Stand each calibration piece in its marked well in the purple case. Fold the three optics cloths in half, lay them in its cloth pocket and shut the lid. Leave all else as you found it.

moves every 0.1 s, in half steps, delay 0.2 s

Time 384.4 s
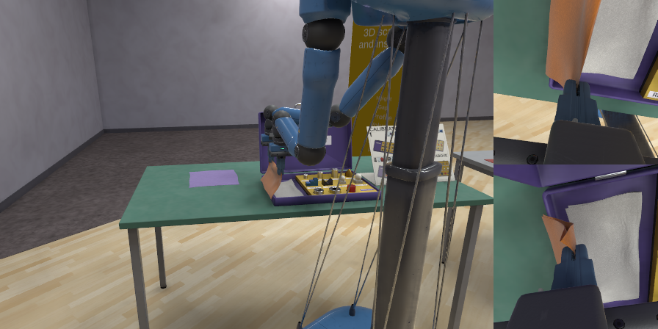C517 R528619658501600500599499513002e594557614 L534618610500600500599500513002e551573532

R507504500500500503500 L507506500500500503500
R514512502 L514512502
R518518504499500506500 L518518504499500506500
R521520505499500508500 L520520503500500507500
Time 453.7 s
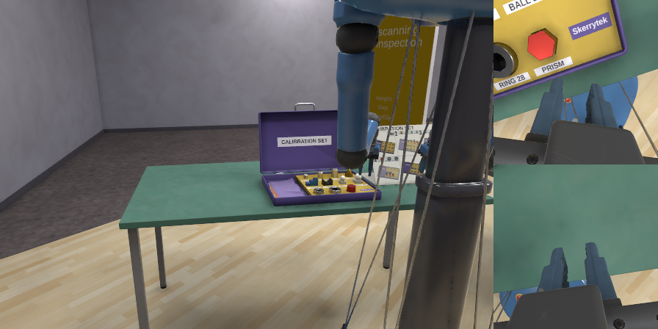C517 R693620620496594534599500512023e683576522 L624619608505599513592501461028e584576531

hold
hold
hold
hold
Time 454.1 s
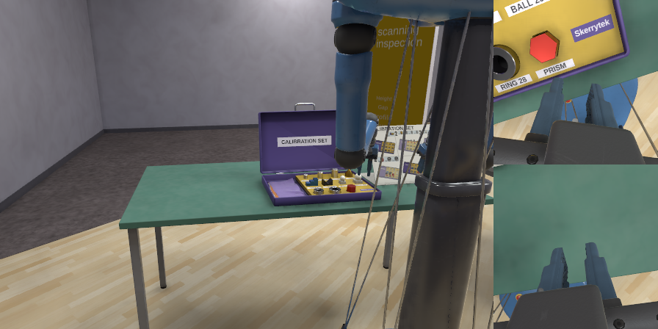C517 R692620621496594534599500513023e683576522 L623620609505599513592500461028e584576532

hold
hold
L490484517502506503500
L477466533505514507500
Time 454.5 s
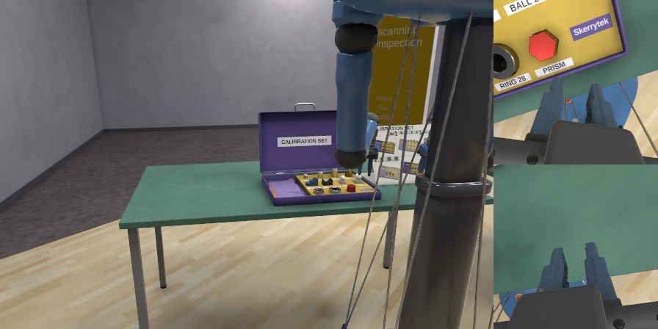C517 R692620620496594534599500513023e683576522 L624619608505599513592500461028e584576532

L466452549506520508500
L461444559508524511500
L458440565508524511500
L458440565508526511500
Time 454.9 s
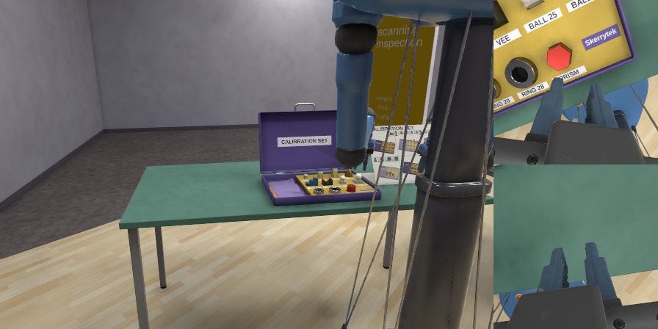C517 R692620620496594534599500513023e683576522 L619613615503599515588505453028e585575536

L458440565509526513500
L458438565509524513500
L459438563508524511500
L459440563510526510500
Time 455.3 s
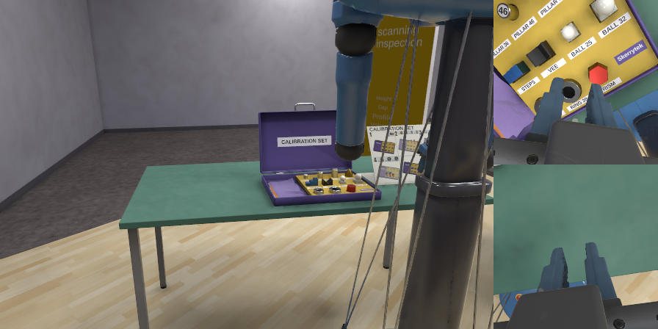C517 R692620621496594534599500513023e683576522 L610600630498598522576516437028e587573547

L458440565508526511500
L459438563509524513500
L459438563511524512500
L459440563508526511500
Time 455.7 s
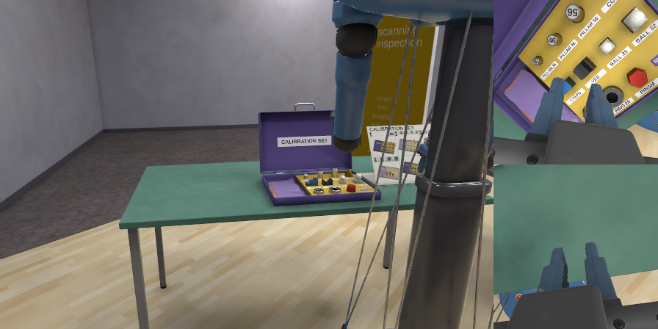C517 R692620620496594534599500513023e683576522 L601586644495596529560526425028e587568559

L459438563508526511500
L459438563511524512500
L459438563511524512500
L460438565508526511500
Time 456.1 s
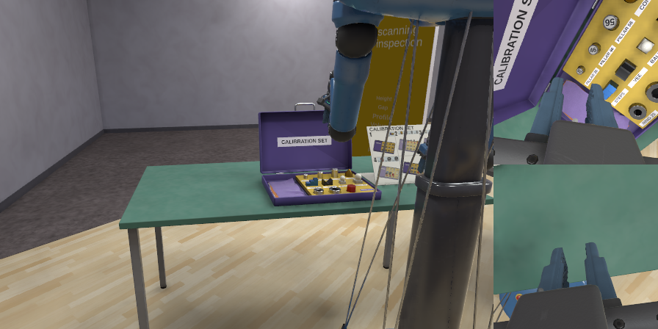C517 R692620620496594534599500513023e683576522 L592572659493593536542536417028e586561571

L462440567508526511500
L462444567510524510500
L465454572506516508500
L469466576501510504500
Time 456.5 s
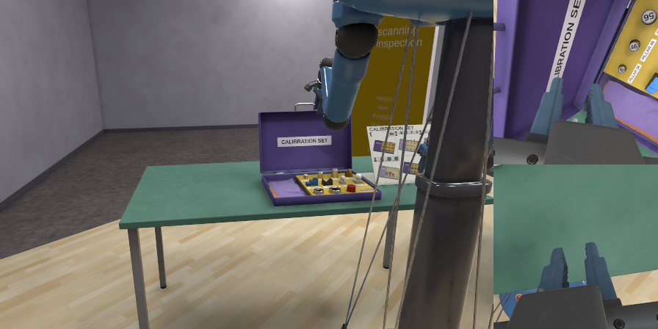C517 R692620620496594534599500513023e683576522 L583559674493589544521544413028e582552582

L473476576497504500500
L478484572494500499500
L484490560
L489494543
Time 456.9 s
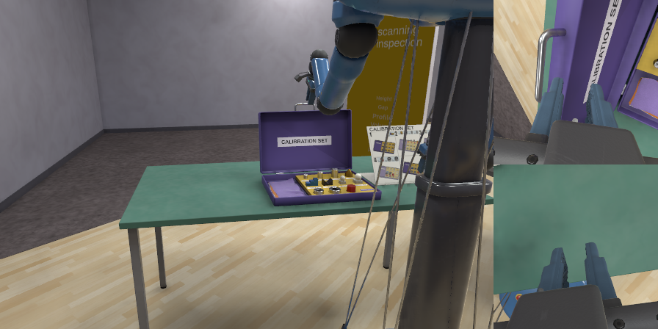C517 R692620620496594534599500513023e683576522 L576551690494589545512546412028e578539594

L495496521500500500500
hold
hold
hold
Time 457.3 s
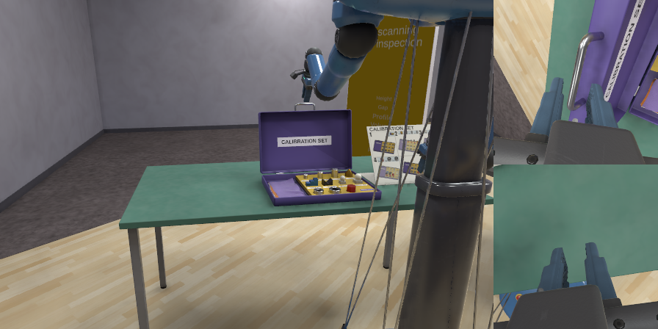C517 R692620621496594534599500513023e683576522 L573550700494590543512544411028e577528601

L500518507
L499534516499500498497
L497536517
L498530514
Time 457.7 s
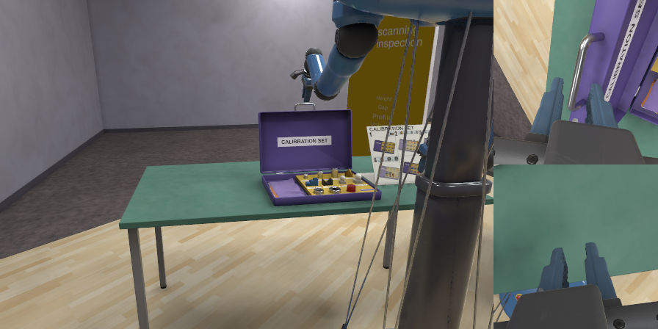C517 R692620620496594534599500513023e683576522 L573551701494590544512544411028e577528601

L499524508502498499495
L499516506503498500495
L498510504501500502500
L500506503
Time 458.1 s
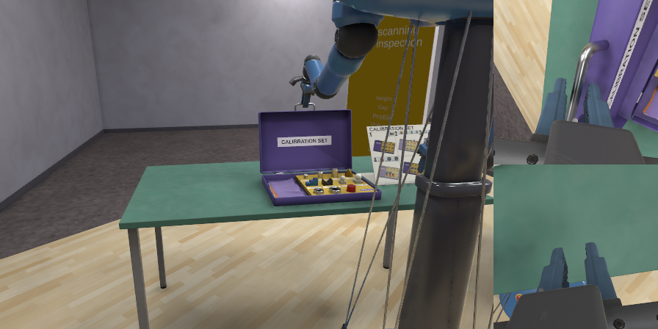C517 R692620621496594534599500513023e683576522 L573558704495590543513543411022e577526602

L501504502
hold
hold
L500498500
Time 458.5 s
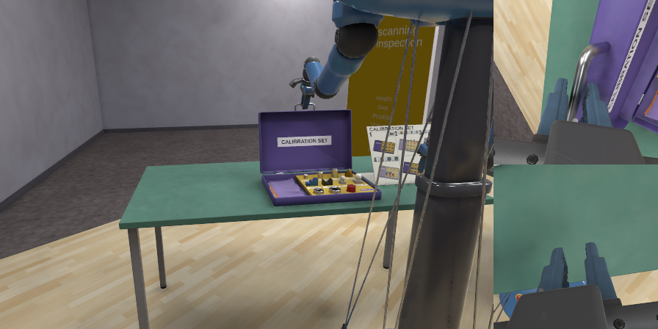C517 R692620620496594534599500513023e683576522 L572560705494590544512544411020e577526602

L500498500500500500494
L499496498
hold
hold
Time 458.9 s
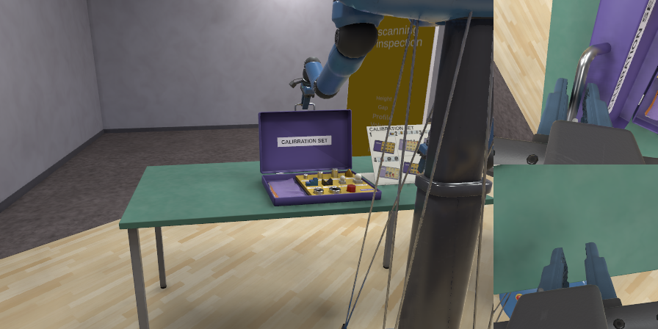C517 R692620620496594534599500513023e683576522 L573560705494590543512544411020e577526602

L500500500499502498494
hold
L498498501500500500497
hold
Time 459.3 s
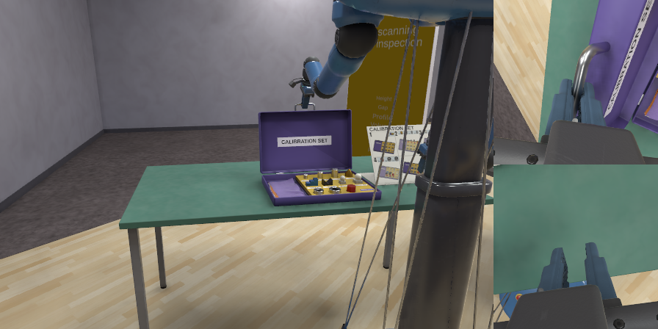C517 R692620620496594534599500513023e683576522 L572560705495590543512543411010e577526602

hold
L500496493503498500500
L500494483504496502500
L504490470
L505488459503496500500
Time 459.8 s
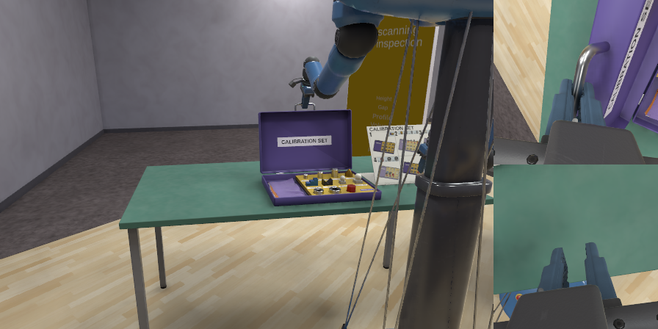C517 R692620621496594534599500513023e683576522 L573560704495590544511544411010e577527601

L508488450504498499500
L508488443507498500500
L509490437
L510492434504498499500
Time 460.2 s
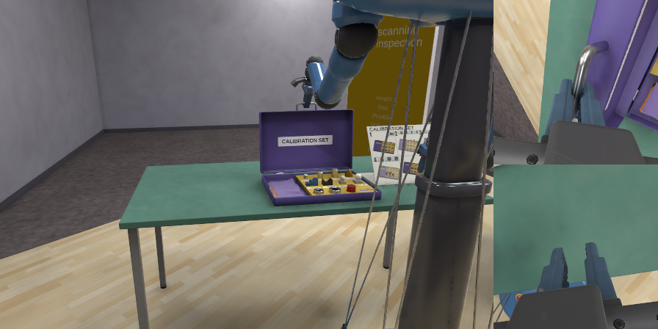C517 R692620621496594534599500513023e683576522 L573558696493588546511547412010e578537595

L511496433506498498500
L511500433506498498500
L511502433504500499500
L511506433503500498500
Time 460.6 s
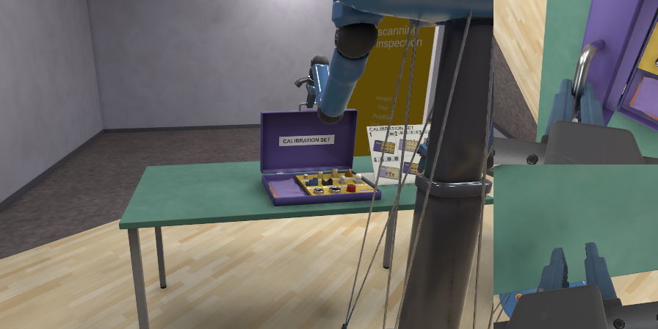C517 R692620621496594534599500513023e683576522 L575556682492586551511552415010e579550585

L511510433503498498500
L512512435504498499500
L512516435504500499500
L512518435506500498500
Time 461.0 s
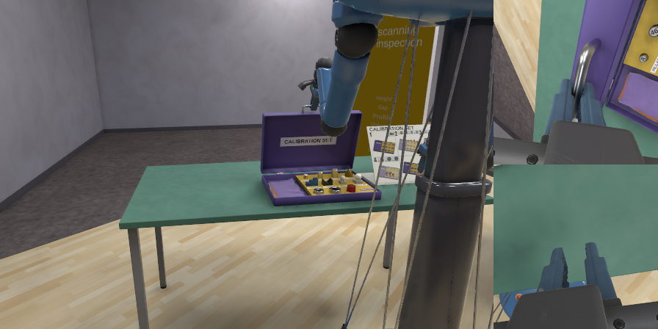C517 R692620621496594534599500513023e683576522 L577557667492583555511555417010e580559574

L512522437
L513524439504498499497
L513528439504498499500
L513530442506500498500
